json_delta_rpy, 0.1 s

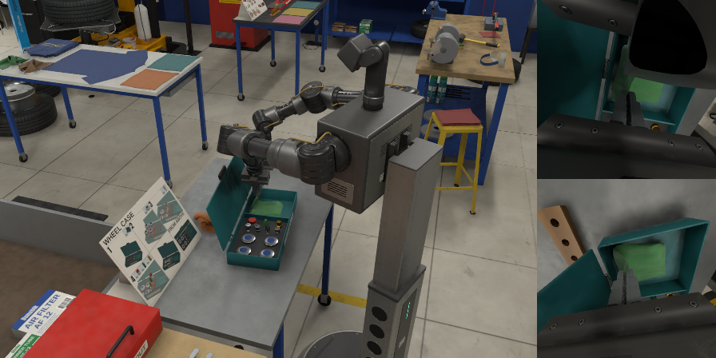R 591 -77 958, -9 15 -99, -87 -49 0, 3. L 554 -10 959, 9 -15 -98, -87 -49 0, 4. Base. Camera -645 1285 2168, 55 -63 -54, -76 -65 -2

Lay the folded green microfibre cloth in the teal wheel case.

{"right": {"position": {"x": -1.6, "y": -0.4, "z": -5.1}, "grip": 0.00}, "left": {"position": {"x": -1.2, "y": -0.3, "z": -4.9}, "grip": 0.01}}
